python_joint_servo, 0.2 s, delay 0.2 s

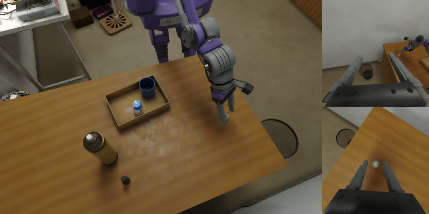R joints -6 36 123 9 59 156, 613 -71 72, 38 19 -91, 46 -89 0, 46. L joints 36 -41 86 62 48 112, 349 257 401, 87 -14 -47, -12 -99 6, 80. Torso joints 290. Camera 820 -400 733, -43 15 -89, 35 94 -1
right.servo_j([-0.105, 0.620, 2.140, 0.165, 1.034, 2.715])
right.gripper.move(0.046)
left.servo_j([0.632, -0.714, 1.502, 1.083, 0.840, 1.955])
left.gripper.move(0.080)
torso.move(0.290)

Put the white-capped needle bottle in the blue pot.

right.gripper.move(0.000)
